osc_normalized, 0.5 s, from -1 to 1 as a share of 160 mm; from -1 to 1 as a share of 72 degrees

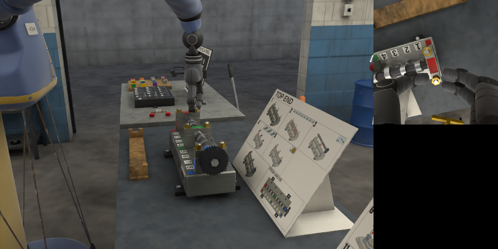R 723 -113 162, 0 1 -100, 27 96 1, 26, tips 0 -25 159, 15 23 160, -15 23 160. Base. Camera 561 -1335 513, 10 94 -31, 99 -11 -2

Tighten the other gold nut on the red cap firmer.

[0.000, 0.000, 0.000, 0.000, 0.000, 0.000, 0.87, 0.000, 0.034, 0.000, 0.000, -0.048, 0.000, 0.000, -0.039, 0.000, 0.000, 0.000, 0.000]
